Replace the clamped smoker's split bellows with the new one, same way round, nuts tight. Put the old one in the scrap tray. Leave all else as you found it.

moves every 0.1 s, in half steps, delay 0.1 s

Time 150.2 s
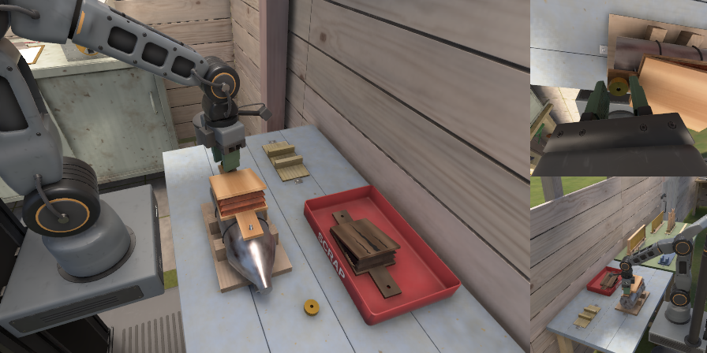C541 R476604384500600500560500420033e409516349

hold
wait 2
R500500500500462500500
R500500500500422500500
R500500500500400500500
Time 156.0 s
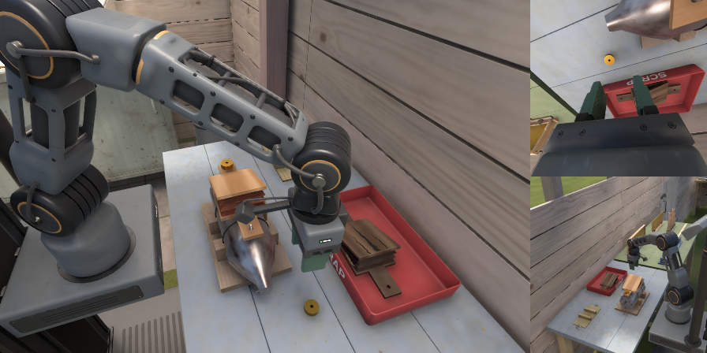C541 R517608322499600500470499596044e441525339

R512592483498410500500
R507580491500436500500
R505564494500462500500
R502542498
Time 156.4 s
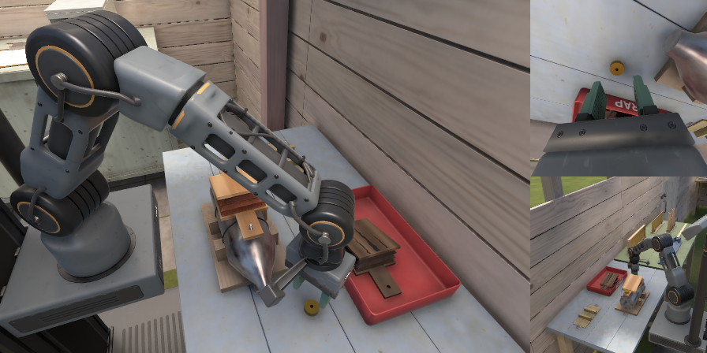C541 R520627317500600500420500560044e451531335

R500524500500496500500
R500510500
hold
hold
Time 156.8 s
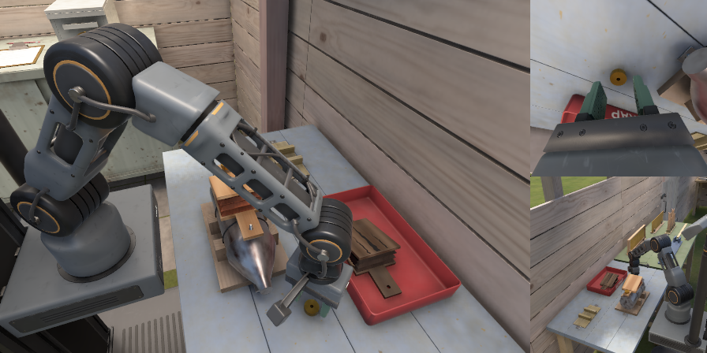C541 R520633317500600500416499554044e454534334

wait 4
R500510502
R500520502
R502530500
R502532500
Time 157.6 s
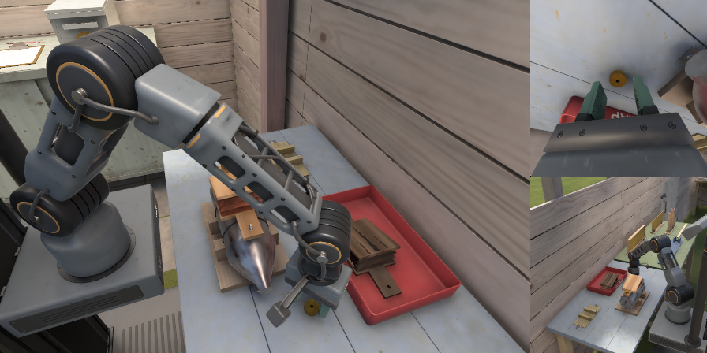C541 R520635317500600500416499554044e455534334

R502526500
R500516500
R500508500
hold
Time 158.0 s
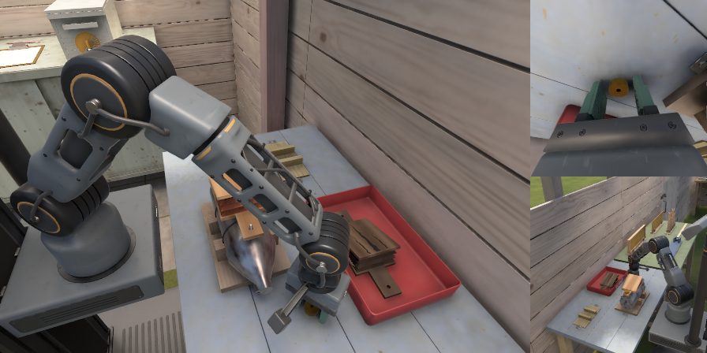C541 R520641317500600500416500554044e457537333

hold
R500498500500500500460
R500498500500500500460
R500500500500500500460
hold
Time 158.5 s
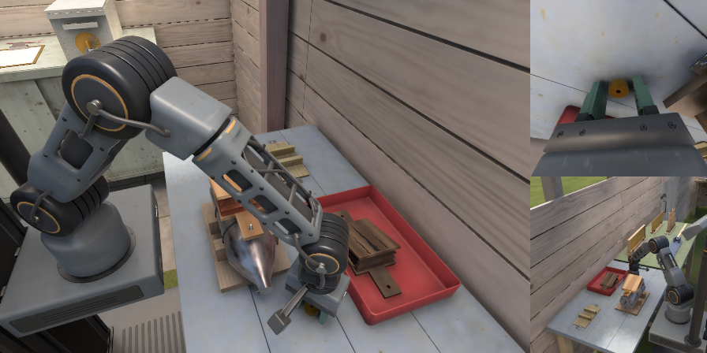C541 R520641317500600500416500554044e457537333

R500500500500500500463
hold
hold
hold
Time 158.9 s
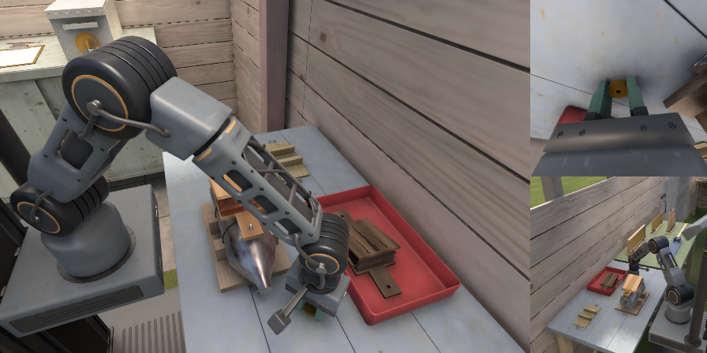C541 R520641317500600500416500554027e457537333

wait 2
R500490500
R500478500
R500460500
R500448500500496500500
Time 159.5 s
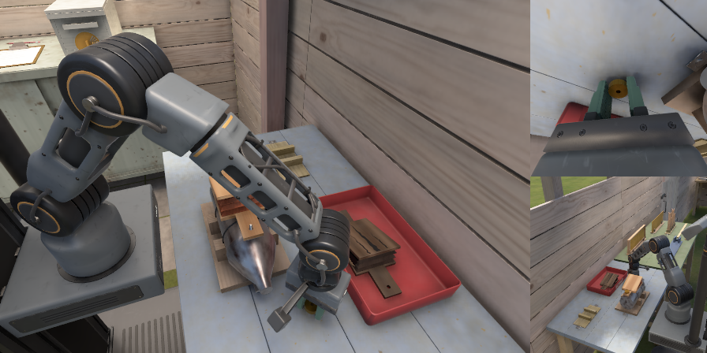C541 R520638317500600500416499554027e457536333

R500450500500472500500
R500456500500444500500
R500462500500422500500
R498464502500408500500
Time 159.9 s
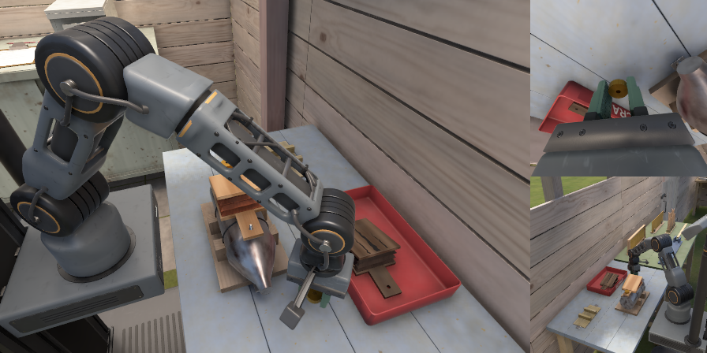C541 R520627317500600500404500529027e452532335

R498464502500400500500
R498464502500400500500
R498464502500400500500
R496466504500400500500
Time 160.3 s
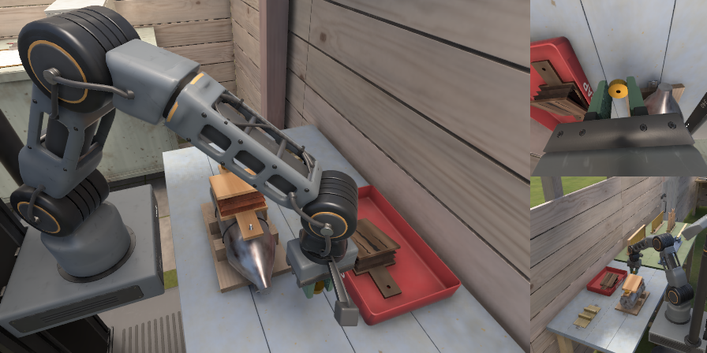C541 R520620317500600500410500457027e448529336

R494466503500406500500
R491466505500414500500
R482452514500440500500
R467438525500470500500
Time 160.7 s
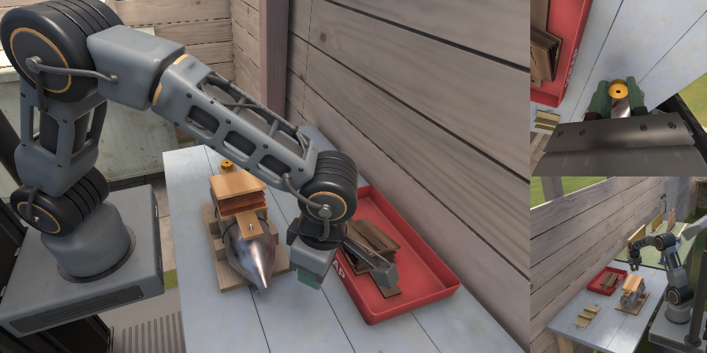C541 R517610319500600500458500409027e442526338

R448434539500486500500
R435438550500488500500
R426450555500488500500
R424462556500488502500
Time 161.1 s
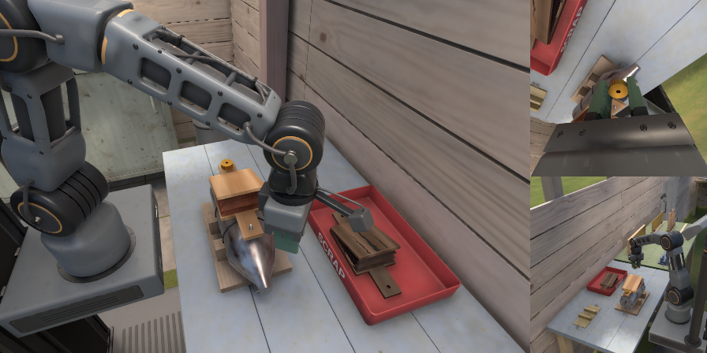C541 R506599327501600500467500406027e431520342

R432482551500490502500
R446500541502492502500
R465508527
R480508514
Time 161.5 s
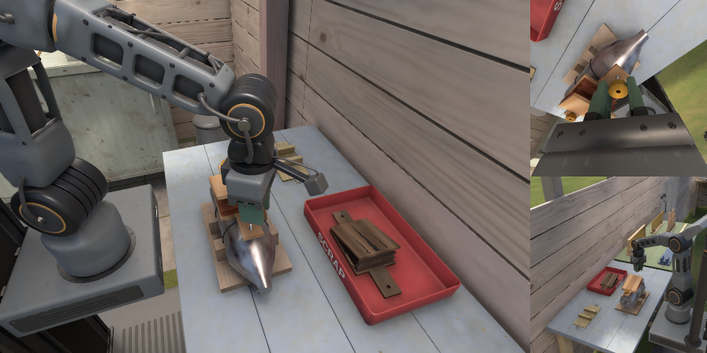C541 R493596337500600500474500403027e415516346

R491504507500500500500
R498502502
hold
hold
hold
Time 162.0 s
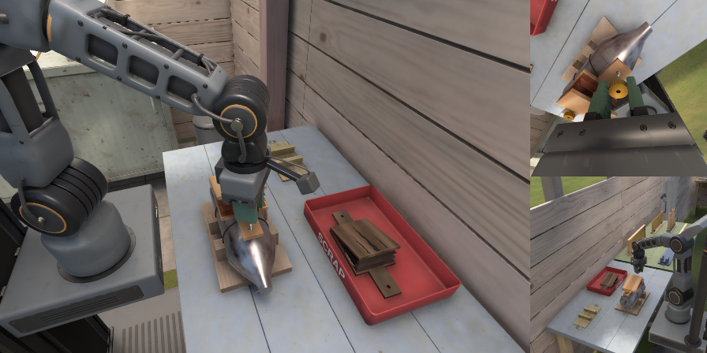C541 R491597338500600500474500403027e413516346

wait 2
R500506500
R500512500
R498520500
R498526500
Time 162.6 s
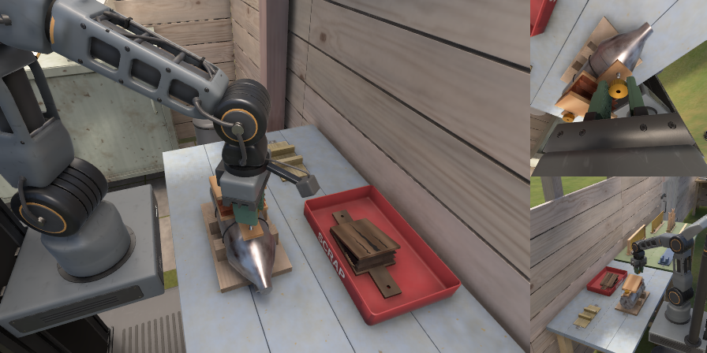C541 R491599338500600500474500403027e414516346

R498524500500498500500
R500518500
R500514500
R500512500
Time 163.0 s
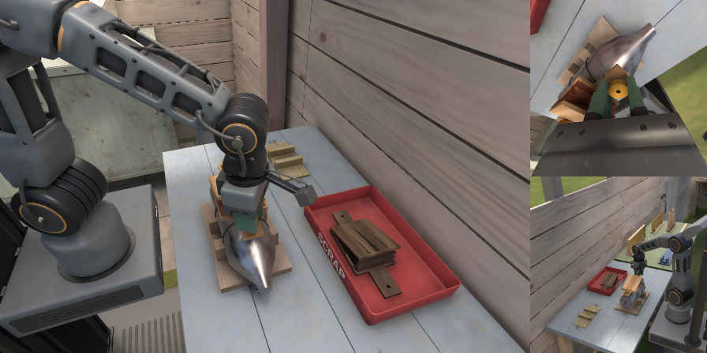C541 R491603338500600500475500403027e415516346

R500510500
R500508500500506500500
R500502498500530500500
R500500498500560500500
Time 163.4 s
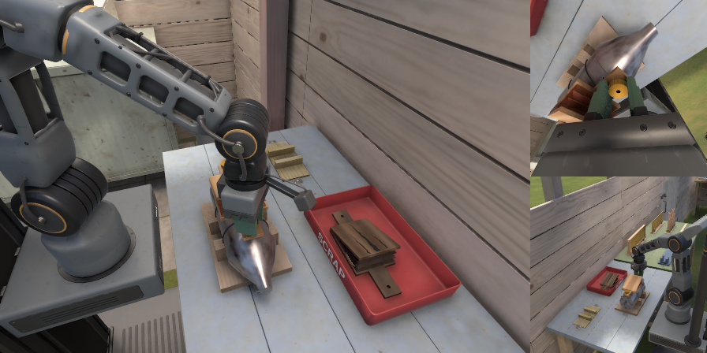C541 R491605339500600500470500405027e416516346

R500500498500586500500
R500500498500604500500
R500500498500610500500
R500500498500614500500
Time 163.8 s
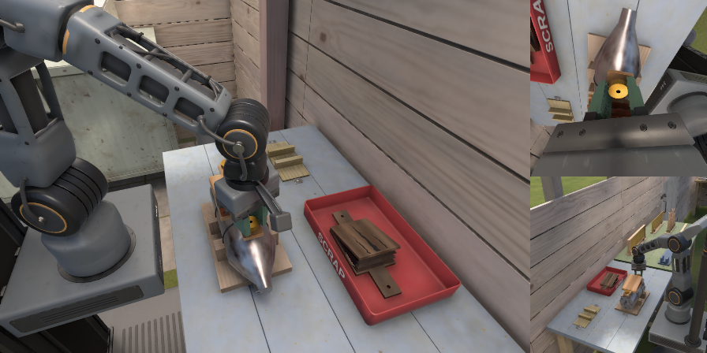C541 R491605339500600500418500442027e416516346

R498500496500614500500
R498500496500612500500
R498500496500612500500
R496500496500614500500
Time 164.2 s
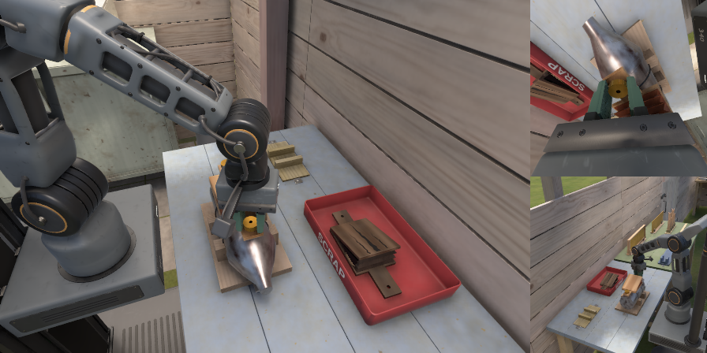C541 R492605339500600500402500522027e417517346

R496500496500614500500
R496500498500616500500
R494500497500614500500
R494500497500614500500
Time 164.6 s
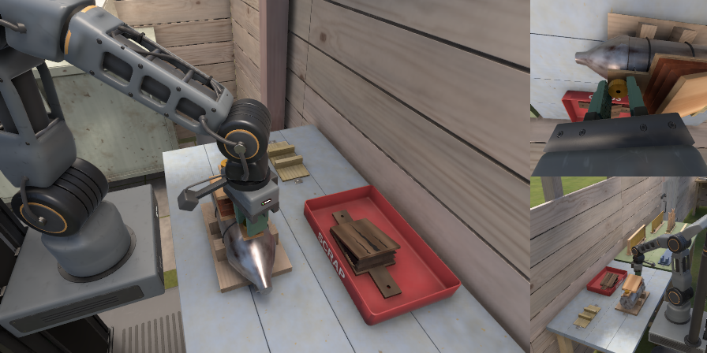C541 R492605339500600500451500587027e417517346

R494500497500612500500
R494500499500612502500
R494500499500612502500
R494500499502614500500
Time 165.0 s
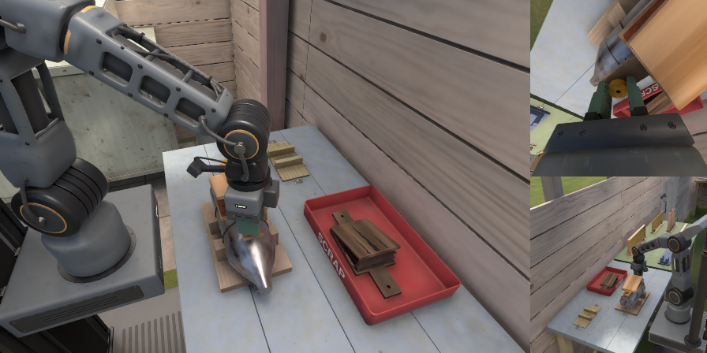C541 R492605338500600500531500595027e417517346

R494500501502614500500
R494500501502614500500
R496500502502612500500
R496500502502614500500
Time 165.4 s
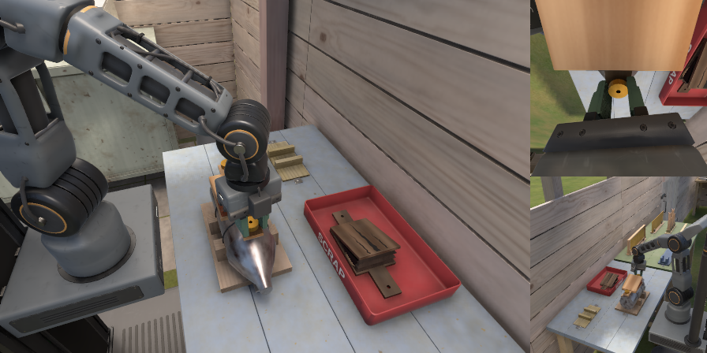C541 R492605338500600499595500531027e417517346

R496500502502614500500
R498500504502612500500
R498500504502614498500
R498500502502614498500
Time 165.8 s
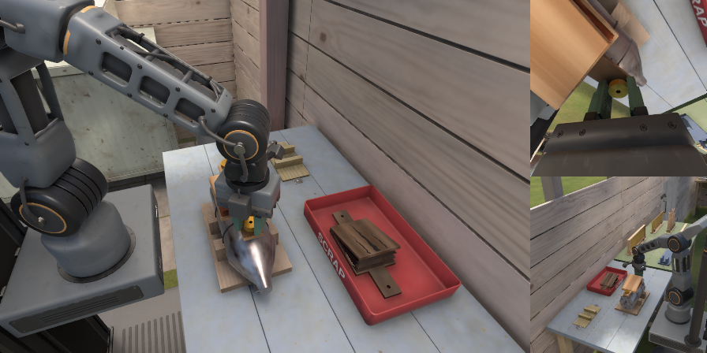C541 R491605338500600500591500460027e417517346

R500498502500614498500
R500498502500608500500
R500498502500596500500
R500498502500576498500
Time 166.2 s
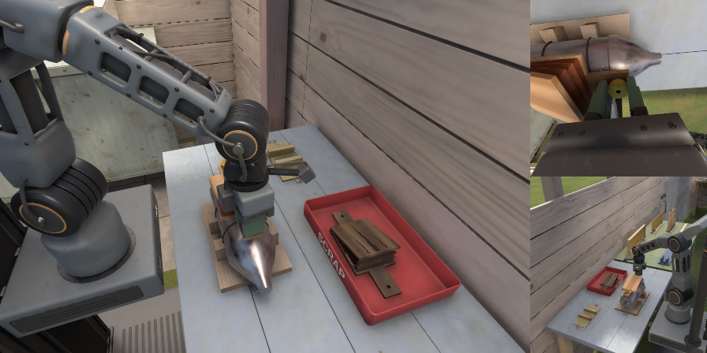C541 R491605338500600500526500403027e416517346

R500498500500544498500
R500498500500516500500
hold
hold
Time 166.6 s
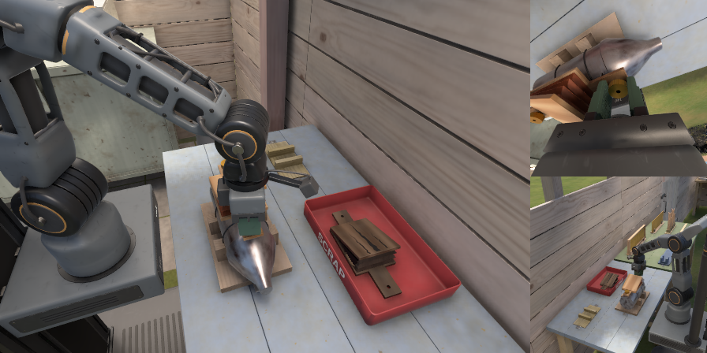C541 R491605338500600500506500400027e416517346

R500498500500498500510
R500498500500500500506
R500498500500500500500
hold
R500500500500494500500
R500502500500470500500
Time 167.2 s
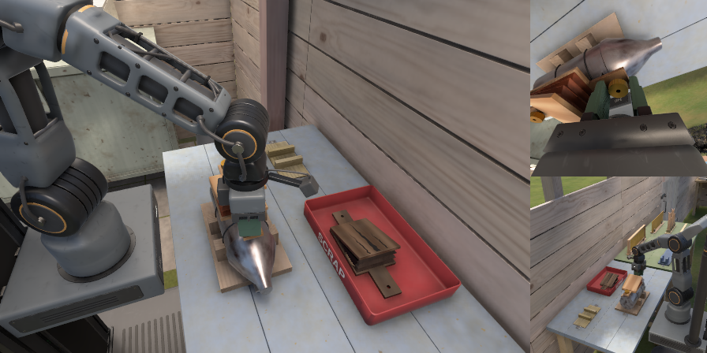C541 R491605338500600500506500400033e416516346

R500502500500440500500
R500500500500414500500
R500498500500396500500
R500498500500390500500
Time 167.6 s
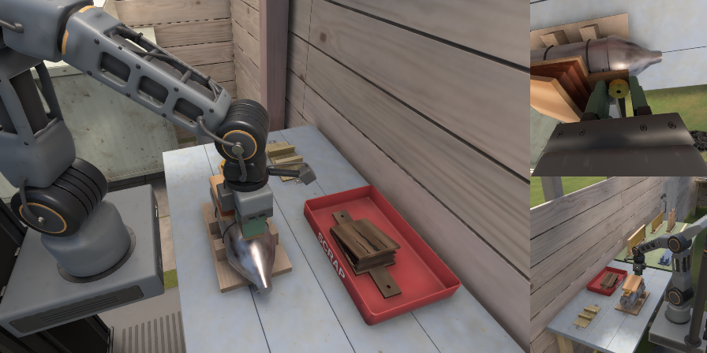C541 R491605338500600500553500415033e416516346

R500500500500388500500
R500500500500390500500
R500500500500388500500
R500500500500388500500
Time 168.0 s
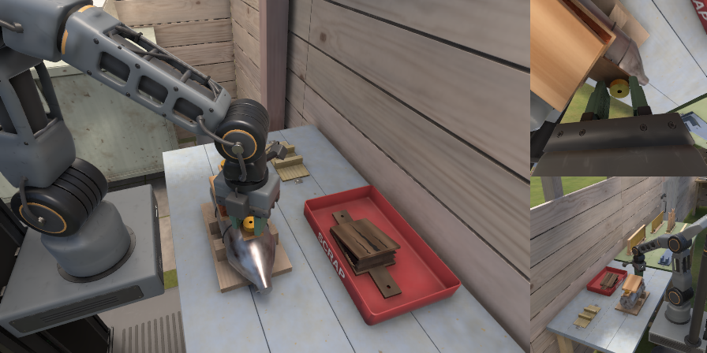C541 R491605338500600500596500472033e416516346

R500500500500388500500
R500500500498388500500
R500500500498388500500
R500500500500388500500
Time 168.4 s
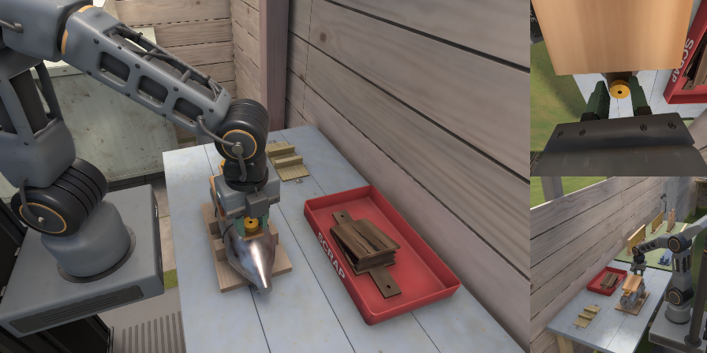C541 R491605338500600500585500553033e416516346

R500500500500388500500
R500500500500388500500
R500500500500388502500
R500500498500386502500
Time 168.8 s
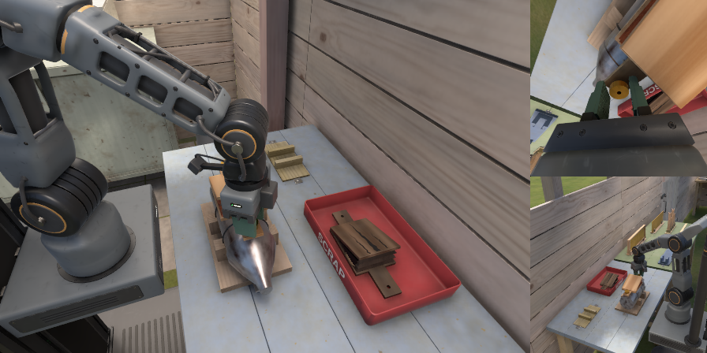C541 R491605338500600500519500598033e416516346

R502500500500388500500
R500498500500390500500
R500498500500388500500
R500500500500388500500
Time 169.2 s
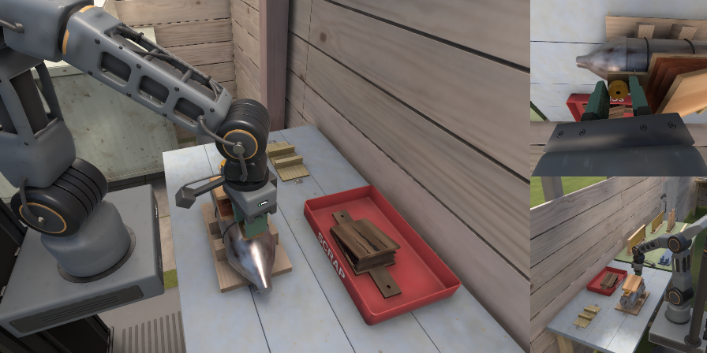C541 R491605338500600500439500579033e416517346

R500500500500388500500
R500500500500388500500
R500500500500388500500
R500500500500388500500
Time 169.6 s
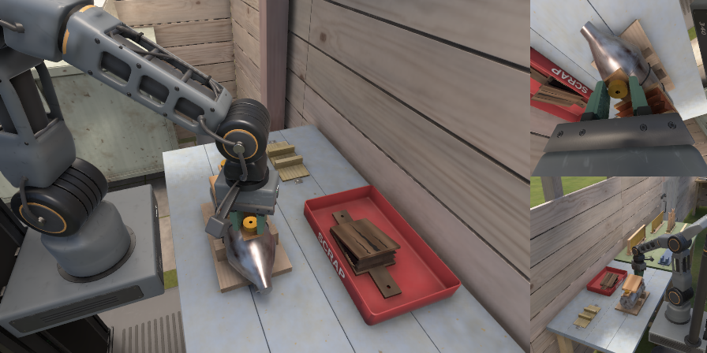C541 R491605338500600500400500497033e416517346

R500500500500388500500
R500498500500388498500
R500498500500390498500
R500500500500406500500
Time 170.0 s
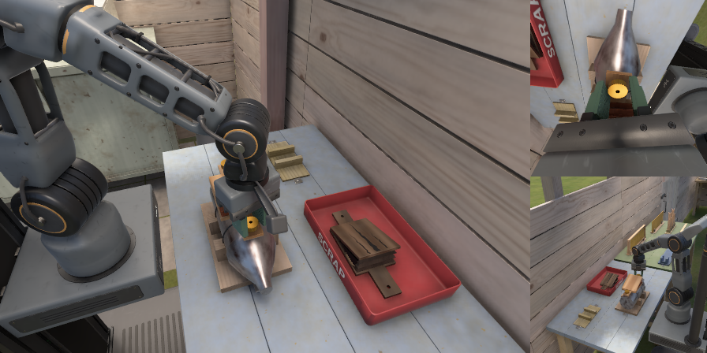C541 R491605338500600500427500431033e416516346

R500500500500424500500
R500500500500454500500
hold
hold
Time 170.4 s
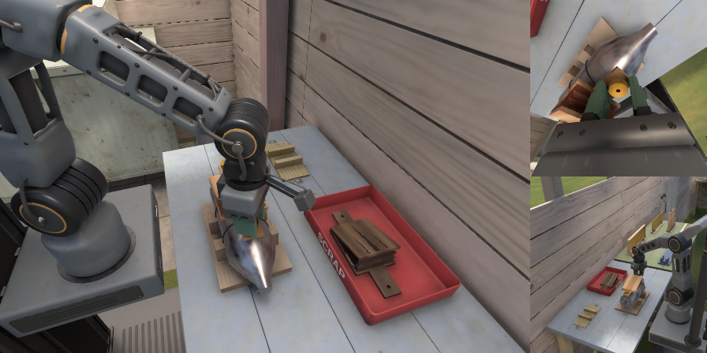C541 R491605338500600500474500403033e416516346

R500500500500502500467
hold
hold
hold
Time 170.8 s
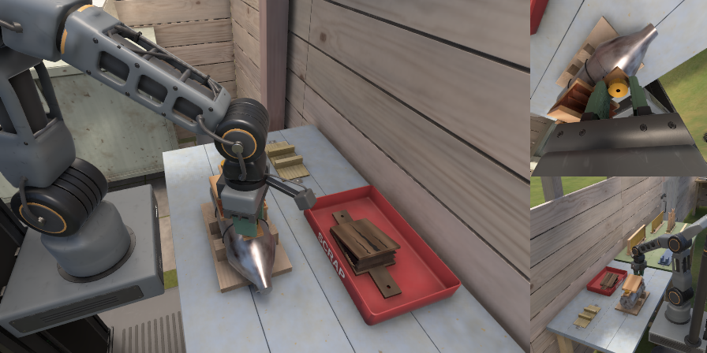C541 R491605338500600500475500403033e416516346

hold
hold
hold
hold
R500500498500530500500
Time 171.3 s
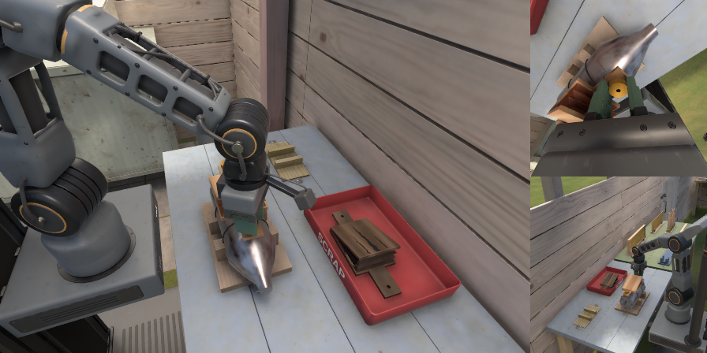C541 R491605338500600500475500403026e416516346

R500500498500562500500
R500500498500588500500
R500500498500604500500
R500500498500612500500
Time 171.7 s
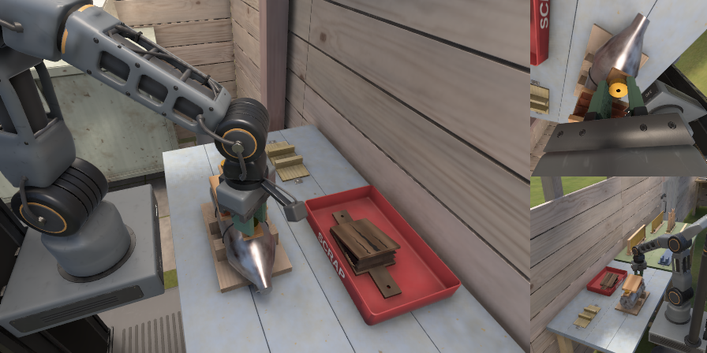C541 R491605339500600500439500421026e416516346

R500500498500614500500
R498500498500614500500
R498500498500612500500
R498500496500612500500
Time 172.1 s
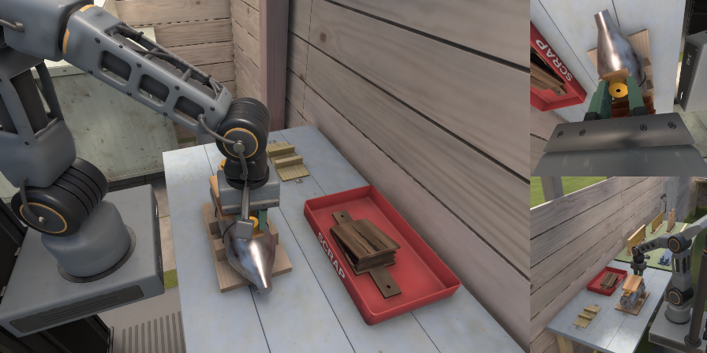C541 R491605339500600500400500502026e416516346

R496500496500612500500
R496500498500614500500
R496500498500612500500
R496500498500614500500
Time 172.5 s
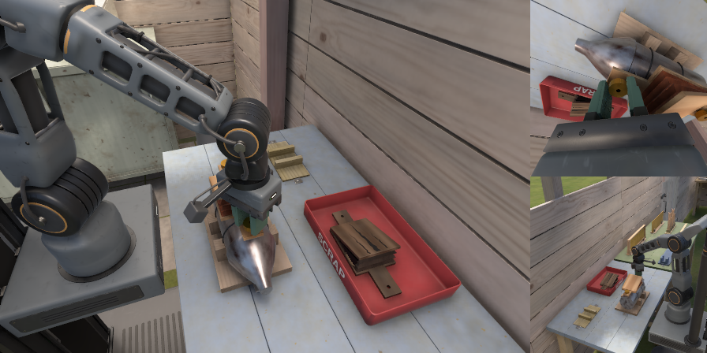C541 R492605339500600500426500567026e416517346

R494500497500614500500
R494500497500614500500
R494500499500614502500
R494500499502612502500
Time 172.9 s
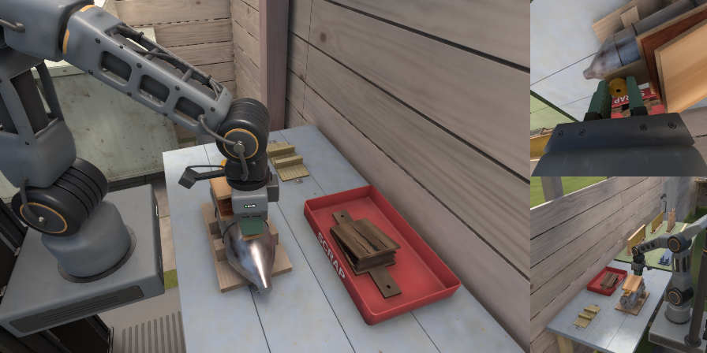C541 R492605338501600500501500600026e416516346

R494500499502612500500
R494500501502614500500
R496500502502614500500
R496500502502612500500
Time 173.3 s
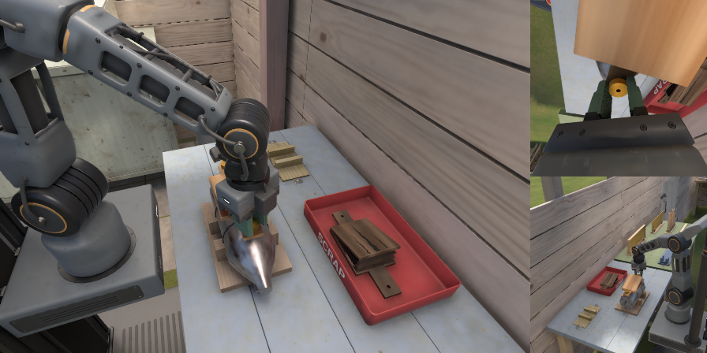C541 R492605338500600499581500558026e416517346

R496500502502612500500
R496502502502614500500
R498502502502614500500
R498502502500614500500
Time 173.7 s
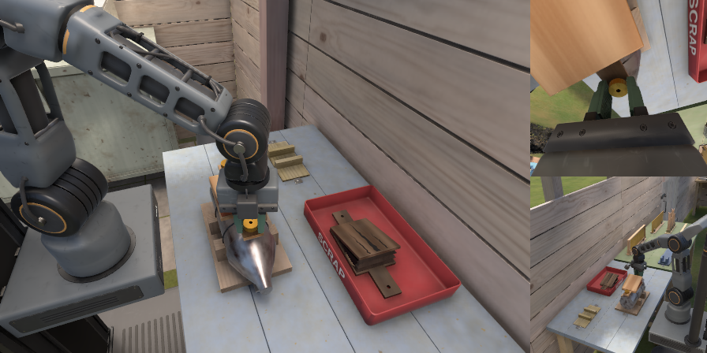C541 R491605338500600500599500490026e416517346

R498502502500614500500
R500502502500612500500
R500502502500612498500
R500502502500596498500
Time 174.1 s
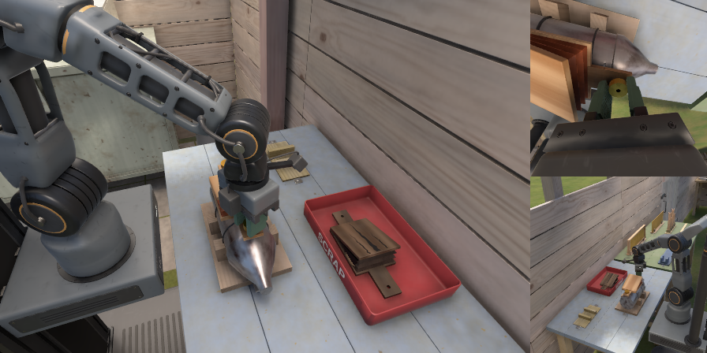C541 R491605338500600500559500419026e417517346

R500502500500578500510
R500500500500546500506
hold
hold
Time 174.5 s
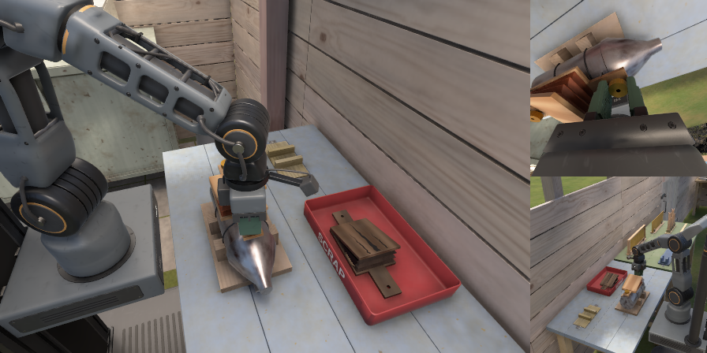C541 R491605338500600500506500400028e416516346

hold
hold
R500500500500470500500
R500500500500436500500
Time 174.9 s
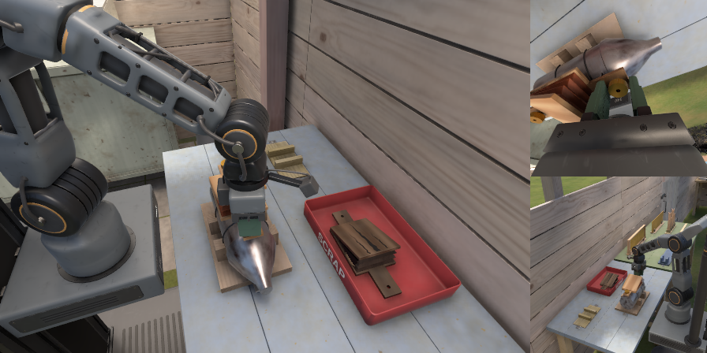C541 R491605338500600500508500400032e416516346

R500500500500410500500
R500500500500398500500
R500500500500390500500
R500500500500388500500
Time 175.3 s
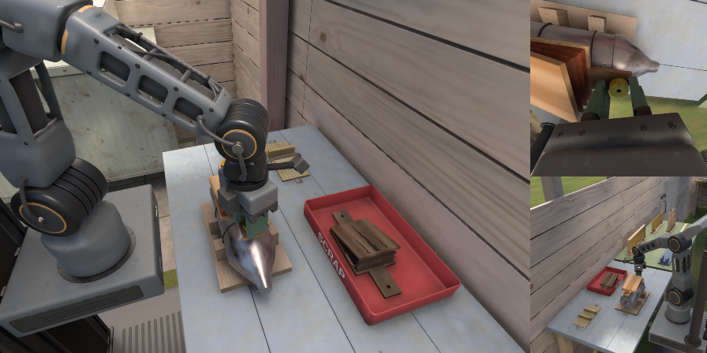C541 R491605338500600500569500428032e416516346

R500500500500388500500
R500500500500388500500
R500500500500386500500
R500500500500388500500
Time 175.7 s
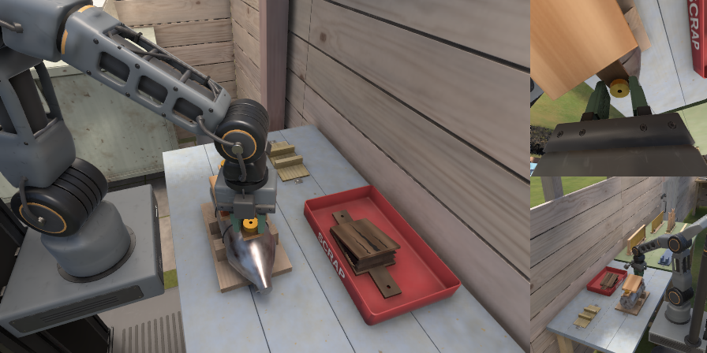C541 R491605338500600500600500503032e416516346

R500500500500388500500
R500500500498388500500
R500500500498386500500
R500500500500386500500
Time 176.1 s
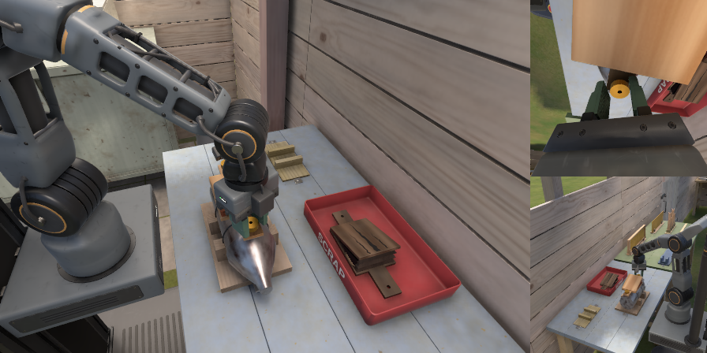C541 R491605338500600500565500576032e416516346

R500500500500390502500
R500500500500388502500
R502500500500388500500
R500500500500388500500
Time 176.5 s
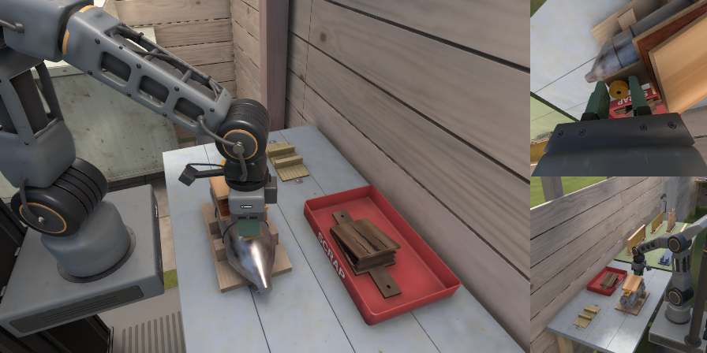C541 R491605338500600500488500599032e416517346

R500500500500386500500
R500500500500388500500
R500500500500386500500
R500500500500388500500
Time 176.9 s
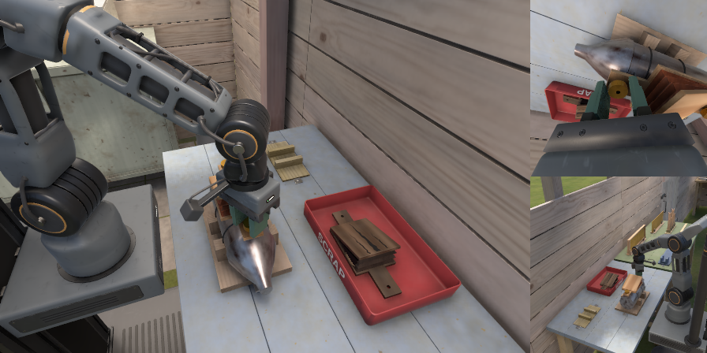C541 R491605338500600500418500557032e416517346

R500500500500388500500
R500500500500388500500
R500500500500386500500
R500500500500388500500
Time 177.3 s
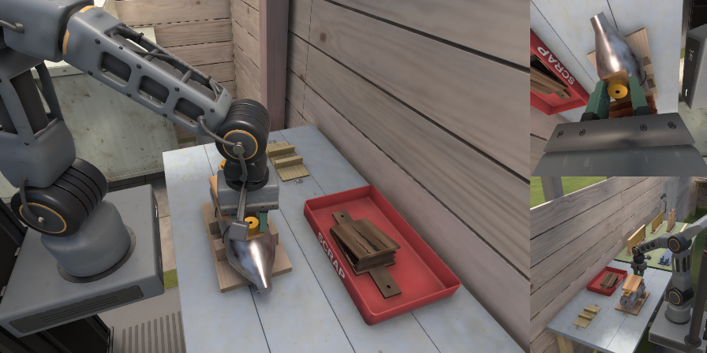C541 R491605338500600500403500477032e417517346

R500500500500390500500
R500500500500390498500
R500500500500404498500
R500500500500422500500
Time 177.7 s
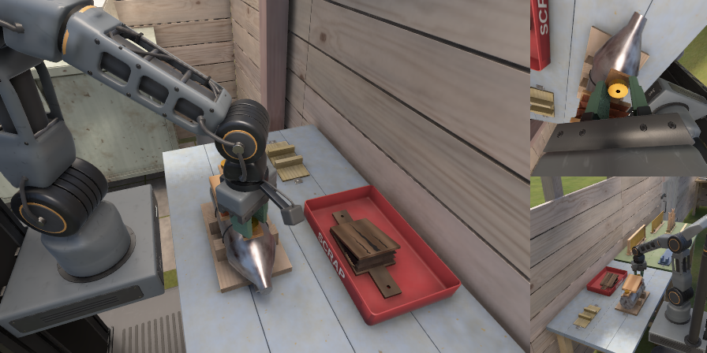C541 R491605338500600500449500414032e416516346

R500500500500454500500
hold
hold
R500500500500500500468
